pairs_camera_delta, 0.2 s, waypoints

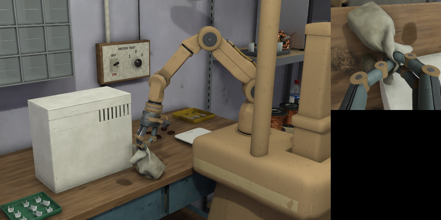R -67 125 1249, -21 97 13, -72 -6 -69, 0, tips 0 6 119, 10 15 120, -10 12 123. Camera 578, 0 -96 -28

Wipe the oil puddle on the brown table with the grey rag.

position x=-25 y=+36 z=+3 rotation rx=-1.4 ry=-0.9 rz=+4.9 thumb thumb_x=+0 thumb_y=+21 thumb_z=-17 index index_x=+0 index_y=-11 index_z=-4 middle middle_x=+0 middle_y=-27 middle_z=-13
